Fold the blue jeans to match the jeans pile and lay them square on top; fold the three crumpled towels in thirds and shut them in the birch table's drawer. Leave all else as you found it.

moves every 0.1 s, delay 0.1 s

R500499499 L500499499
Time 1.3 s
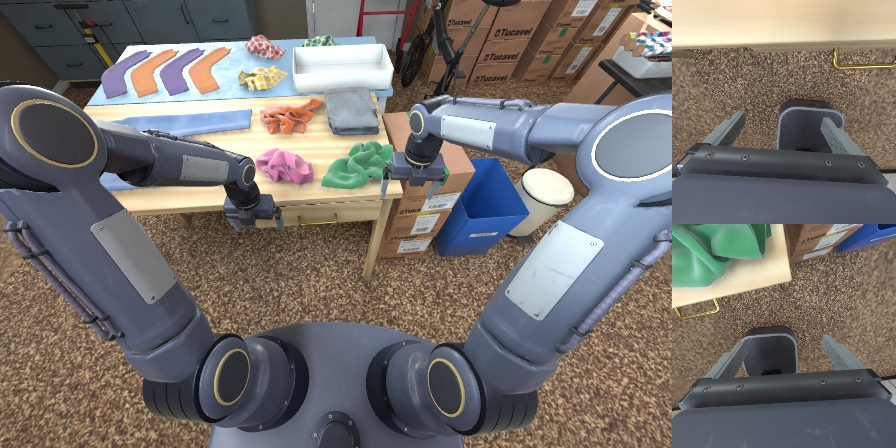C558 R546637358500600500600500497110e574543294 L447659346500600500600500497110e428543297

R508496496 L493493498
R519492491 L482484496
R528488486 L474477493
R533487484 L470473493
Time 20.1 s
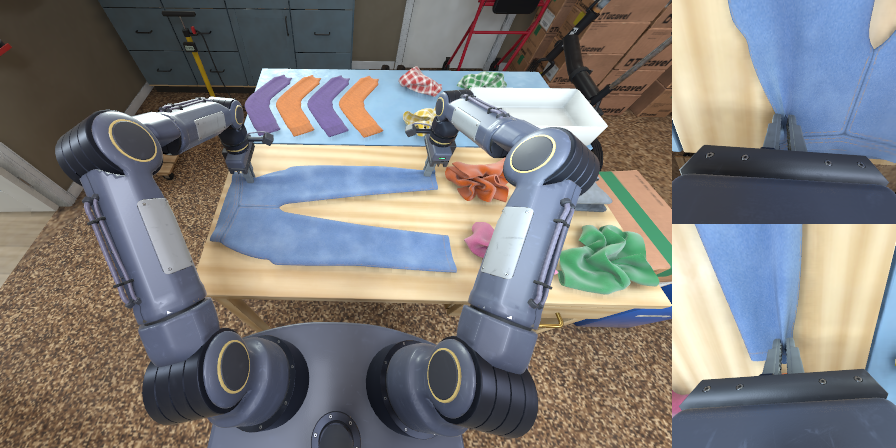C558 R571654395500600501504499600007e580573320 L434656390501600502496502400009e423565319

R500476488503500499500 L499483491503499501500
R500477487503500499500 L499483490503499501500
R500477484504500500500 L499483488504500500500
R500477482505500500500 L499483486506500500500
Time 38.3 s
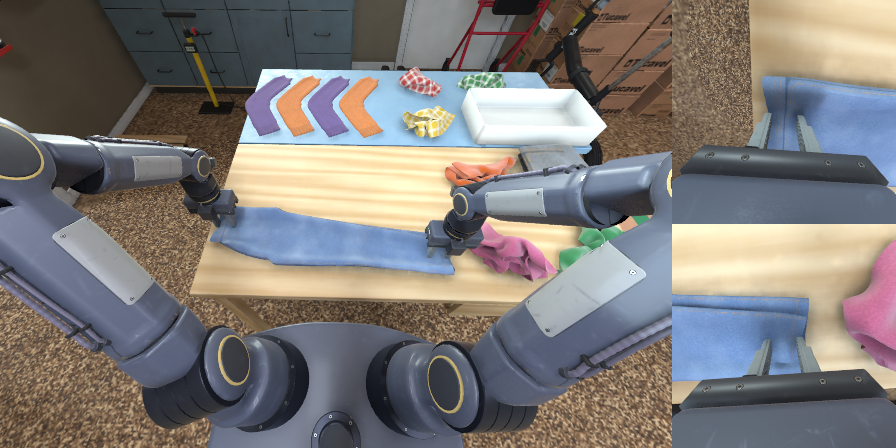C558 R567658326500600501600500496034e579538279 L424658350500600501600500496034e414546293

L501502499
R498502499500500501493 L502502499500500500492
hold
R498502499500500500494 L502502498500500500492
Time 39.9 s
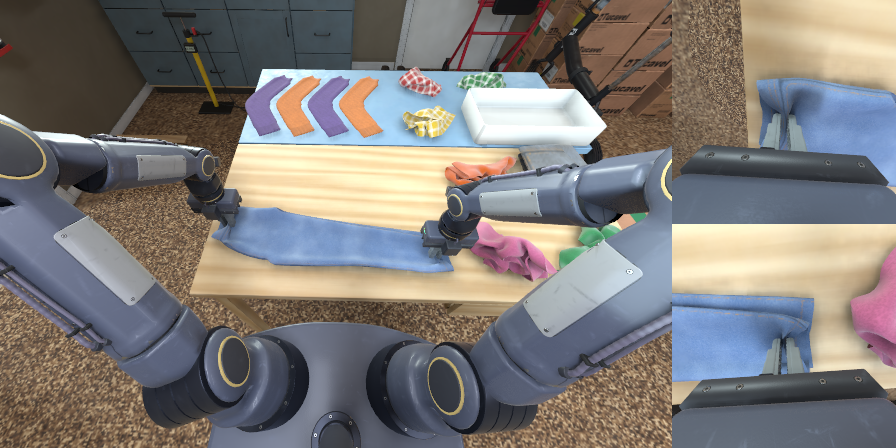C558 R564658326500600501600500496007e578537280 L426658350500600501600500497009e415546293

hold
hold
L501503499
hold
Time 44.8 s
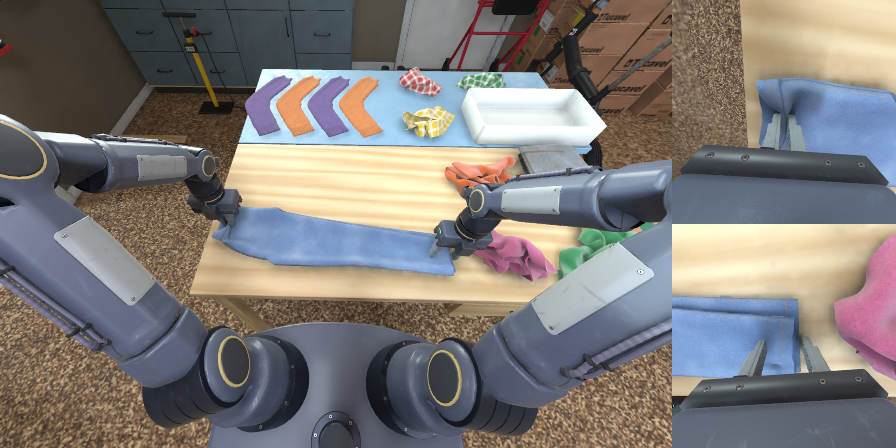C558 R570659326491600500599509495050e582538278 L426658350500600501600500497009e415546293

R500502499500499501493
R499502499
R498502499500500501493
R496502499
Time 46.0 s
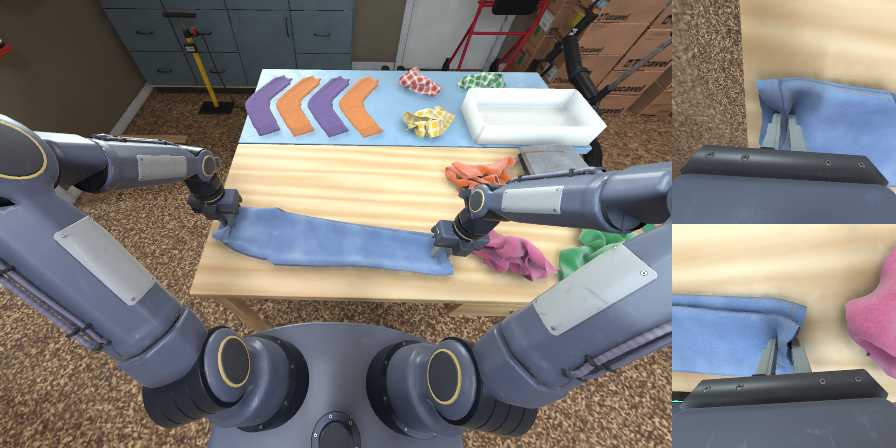C558 R567659326486599501599514496016e583539278 L426658350500600501600500497009e415546293

R496502499500499501494
R495502498
R496502498500500501494
R497502499500500501494
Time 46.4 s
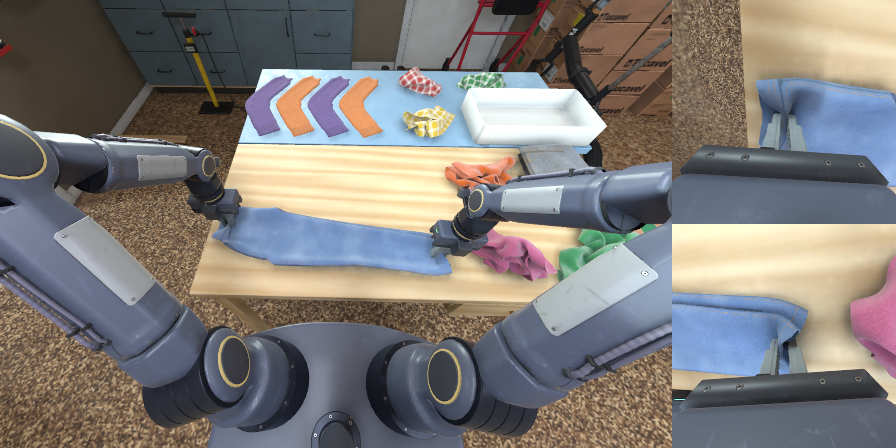C558 R566659326485599502599515497011e583539278 L426658350500600501600500497009e415546293

R498503499500500501495
R499503499499500500495
R499502498499500500495
hold
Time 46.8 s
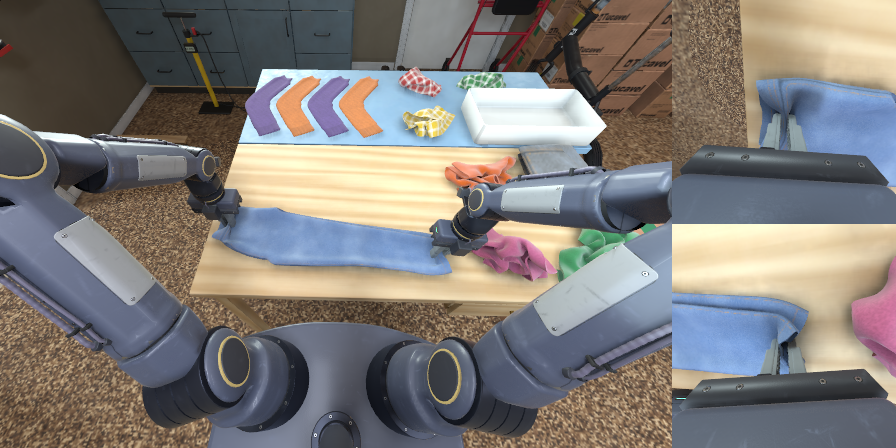C558 R566658326485599501599515496010e583539278 L426658350500600501600500497009e415546293

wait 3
R499502499
hold
hold
R497493499500499499500
R495484499500499498500
R493480499500500497500 L500502498
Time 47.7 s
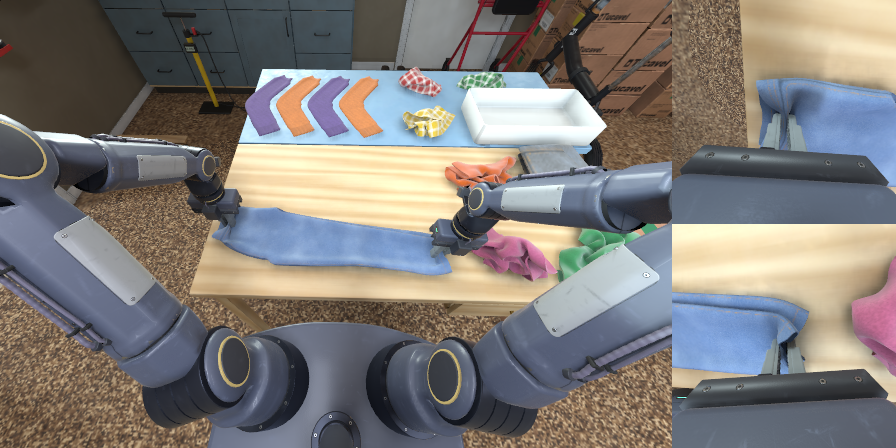C558 R565657326485599501599515497008e582538277 L426658350500600501600500497009e415546293

R492479499500500497500
R490478500500500497500
R488478500500500496500
R486478500500500495500
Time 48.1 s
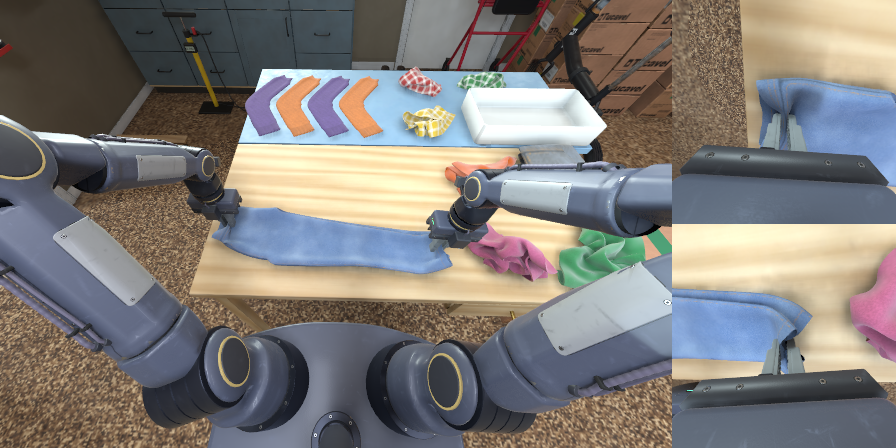C558 R562649326489599501599511497008e580535270 L426658350500600501600500497009e415546293

R484478500500500495500
R482479500499500494500
R479480500499500494500
R477483500500500494500
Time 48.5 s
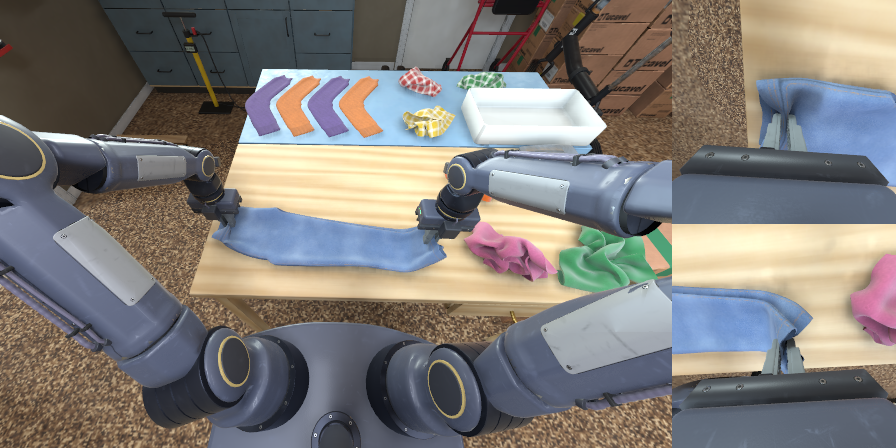C558 R556640326497600501600503497008e578534266 L426658350500600501600500497009e415546293

R477485500500500494500
R477489500500500494500
R477491501500500493500
R477492500499500494500
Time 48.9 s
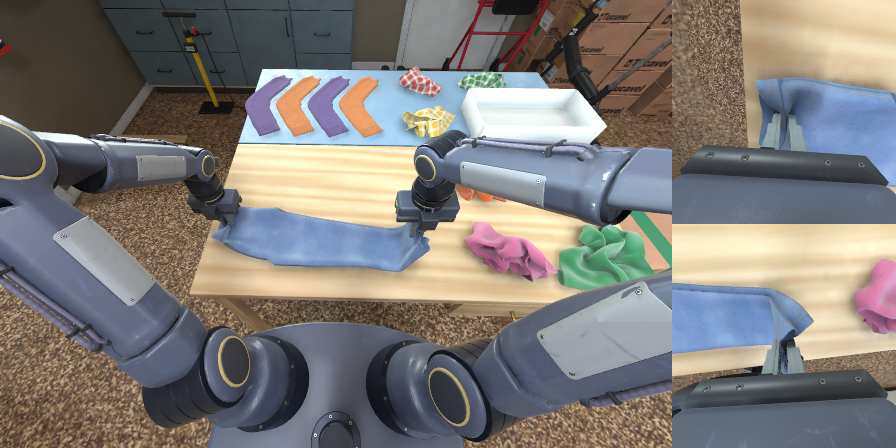C558 R544632327508600500600492496008e575533269 L426658350500600501600500497009e415546293

R477493500499500494500
R477495500500500494500
R478496500500499494500
R479497500500499495500
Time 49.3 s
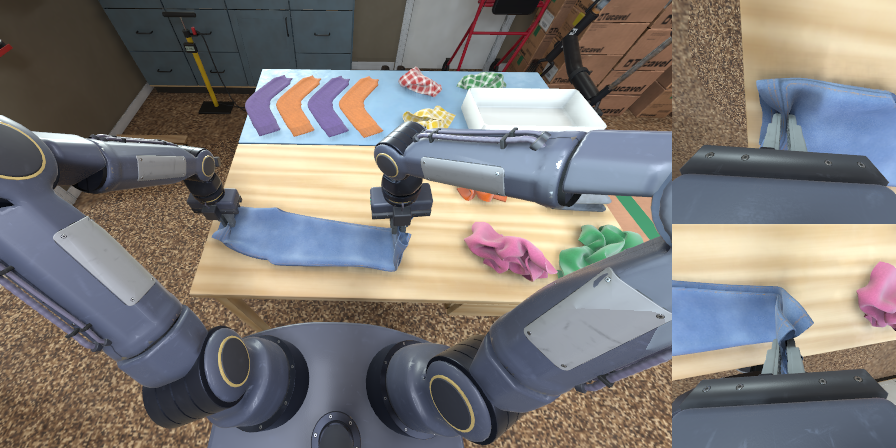C558 R534629327517598500598483496008e569533275 L426658350500600501600500497009e415546293

R481498500500500496500
R489498500
R496499499500500499500
hold
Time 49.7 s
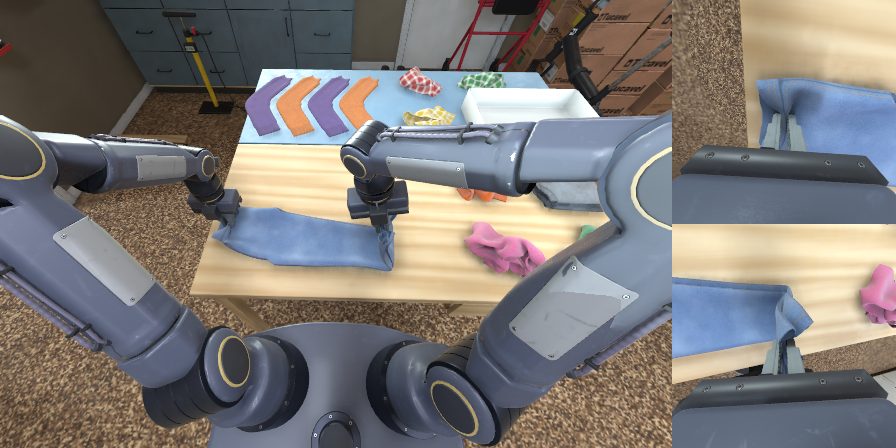C558 R526628327524597500597476497008e563534280 L426658350500600501600500497009e415546293

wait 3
R501500499
R501500500
R501500500
hold
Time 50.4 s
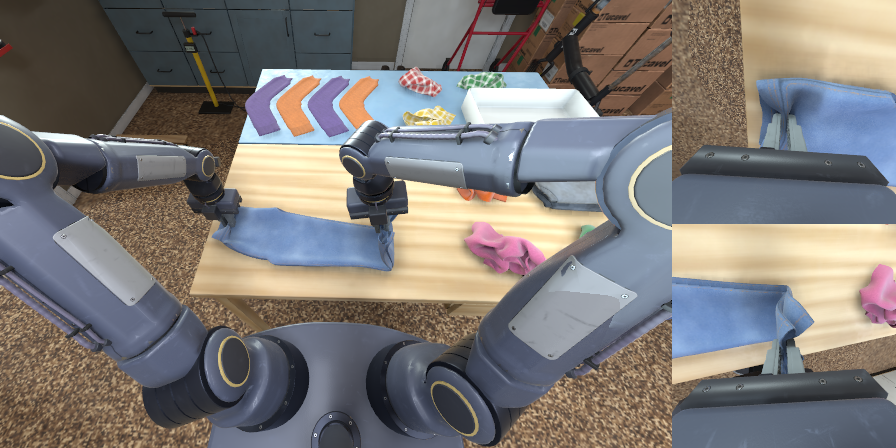C558 R526628327524597500597476497008e563534281 L426658350500600501600500497009e415546293

hold
R491501500500500498500
R482503500500500496500
R477505500500500495500
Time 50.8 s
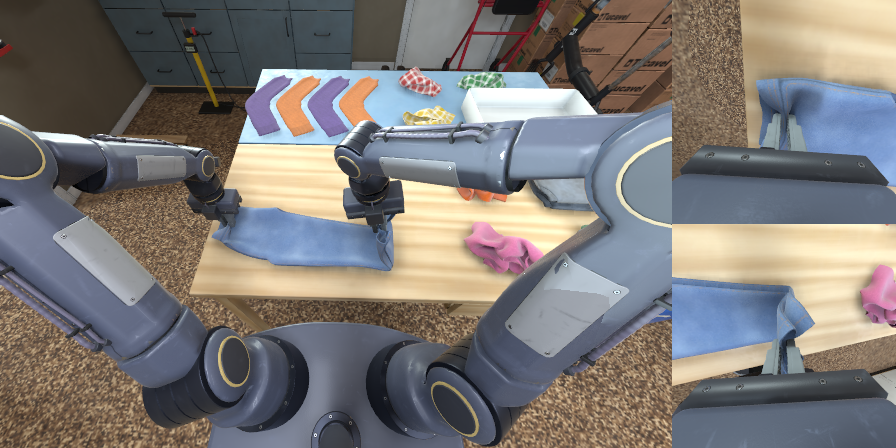C558 R524629328526597499597474497008e561534282 L426658350500600501600500497009e415546293

R478507501500501494500
R477509501500501494500
R477510500500500494500
R477512500500500495500
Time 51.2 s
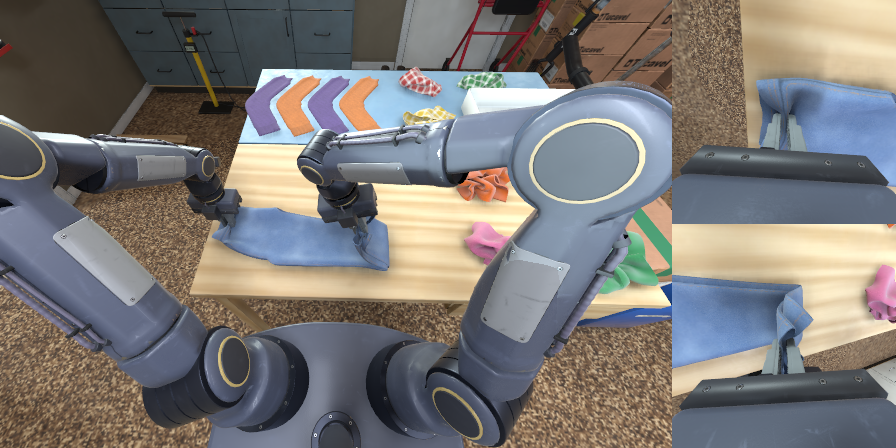C558 R513632328534594499594466496008e550537289 L426658350500600501600500497009e415546293

R479513501500500495500
R479516501500500495500
R480519500500500495500
R481520500500500495500
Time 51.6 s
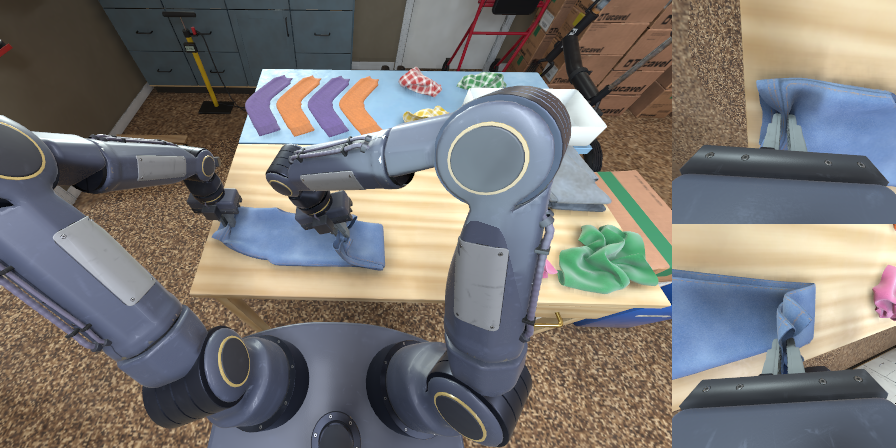C558 R505638329541591499591459496008e538542296 L426658350500600501600500497009e415546293

R483520500500500495500
R485520500500500496500
R487519500500500497500
R488519500500500498500
